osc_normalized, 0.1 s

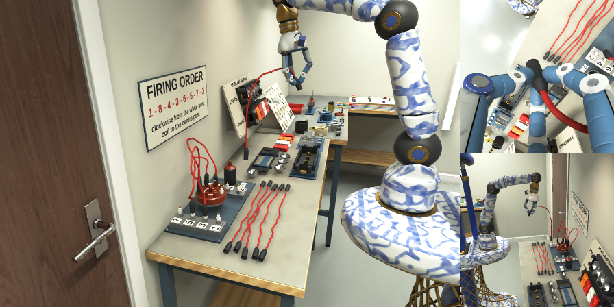R 409 -118 475, -20 1 -98, 98 -2 -20, 10, tips 0 -12 145, 12 8 146, -11 7 146. Base. Camera 271 894 623, 32 -87 -37, -94 -34 -3

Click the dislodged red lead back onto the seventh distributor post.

[0.021, -0.005, 0.059, -0.002, -0.037, 0.023, 0.60, 0.000, 0.000, 0.000, 0.000, 0.000, 0.000, 0.000, 0.000, 0.000, 0.000, 0.000, 0.000]
